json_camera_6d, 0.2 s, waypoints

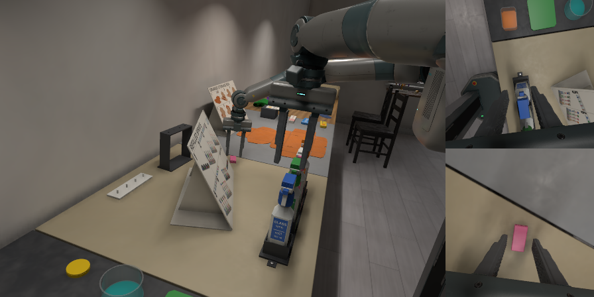R 53 23 1418, -9 93 36, 100 9 2, 51. L 151 25 675, -9 93 36, -93 -21 31, 45. Base. Camera 563, 9 -93 -36
{"right": {"position": [0.053, 0.023, 1.418], "rotation": [0.013, -0.357, 0.934, 0.996, 0.087, 0.019], "gripper": 0.051}, "left": {"position": [0.151, 0.025, 0.675], "rotation": [-0.361, 0.308, -0.880, -0.928, -0.209, 0.308], "gripper": 0.045}, "base": [0.000, 0.000, 0.000]}

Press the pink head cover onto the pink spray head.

{"right": {"position": [0.050, 0.044, 1.427], "rotation": [0.014, -0.357, 0.934, 0.996, 0.088, 0.019], "gripper": 0.051}, "left": {"position": [0.151, 0.025, 0.675], "rotation": [-0.361, 0.309, -0.880, -0.928, -0.209, 0.308], "gripper": 0.045}, "base": [0.000, 0.000, 0.000]}
